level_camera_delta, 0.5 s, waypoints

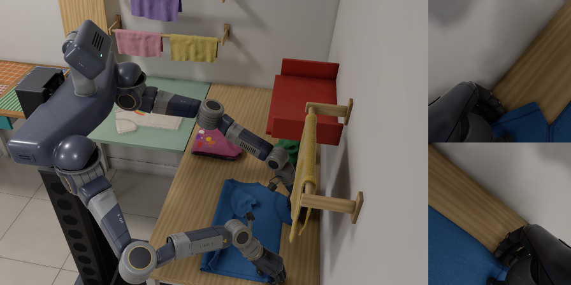R 174 1167 718, -3 100 1, 98 3 -20, 30, tips 15 24 124, 21 70 126, 4 68 125, -13 69 122, -28 70 109. L 311 1167 980, -2 100 1, -87 -2 49, 30, tips 15 -25 124, 21 -72 126, 4 -69 126, -13 -68 121, -28 -70 109. Base. Camera 1982, 0 64 77, 100 0 0

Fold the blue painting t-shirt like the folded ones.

R492503501500500501483t500508500i500489500m500490500r500490500l500490500 L492504505501500501482t500492500i500513499m500512500r500510500l500510500 B500500500
